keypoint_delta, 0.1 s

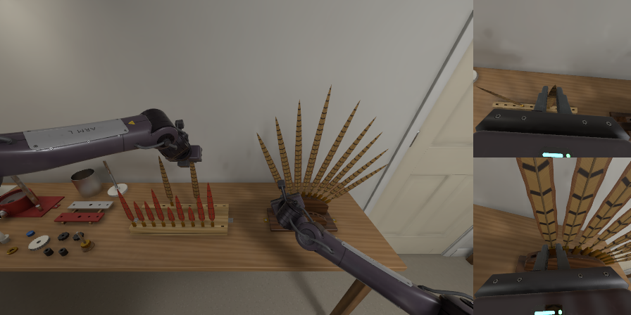R 205 527 538, 21 46 86, 91 -41 0, 15. L -176 366 575, 0 71 71, 100 0 0, 16. Base. Head 0 31. Camera 651, 0 53 85, 100 0 0

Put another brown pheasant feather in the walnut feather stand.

R498496485490505501510496500 L500485500496500501505500501 B500500500
